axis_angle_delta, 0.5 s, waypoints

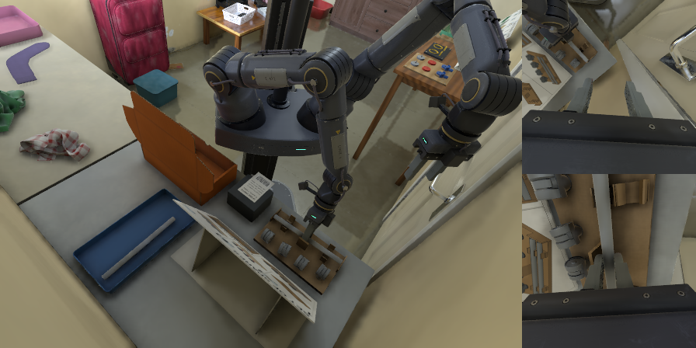R 436 70 53, 34 -23 -91, -64 66 -40, 15. L 461 251 403, 0 0 -100, 0 100 0, 46. Base. Camera 857 -229 868, -63 16 -76, 9 99 13

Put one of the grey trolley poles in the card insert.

right position: -0.2 -0.2 -0.9; rotation: -0.77 0.63 -0.08 0.3; gripper: 0.0
left position: 0.0 0.0 0.0
base: 0.0 0.0 0.0
